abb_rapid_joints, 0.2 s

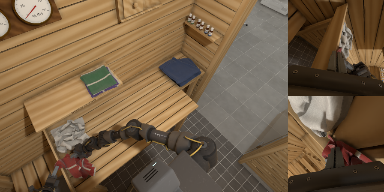R joints 62 -12 -112 41 -3 5 9, 603 227 33, 32 79 -53, -53 -32 -79, 2. L joints 58 57 -111 85 22 6 -44, 596 336 58, 71 -56 -43, 2 -59 81, 2. Torso joints 806. Base. Camera 122 47 1189, 39 -37 -85, -66 -75 2
T_ROB_R: MoveAbsJ [61.5,-12.1,-111.8,41.4,-2.9,5.4,9.3], vmax, fine, tool0;
T_ROB_R: g_MoveTo 1.9;
T_ROB_L: MoveAbsJ [57.8,57.4,-110.6,85.4,21.6,5.7,-44.1], vmax, fine, tool0;
T_ROB_L: g_MoveTo 1.9;
Set_torso [806.2];
Set_base [0.0,0.0,0.0];

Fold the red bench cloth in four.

T_ROB_R: MoveAbsJ [62.2,-11.2,-112.1,43.6,-2.7,4.5,8.7], vmax, fine, tool0;
T_ROB_R: g_MoveTo 0.0;
T_ROB_L: MoveAbsJ [58.6,57.9,-110.9,86.0,21.1,6.3,-44.9], vmax, fine, tool0;
T_ROB_L: g_MoveTo 0.3;
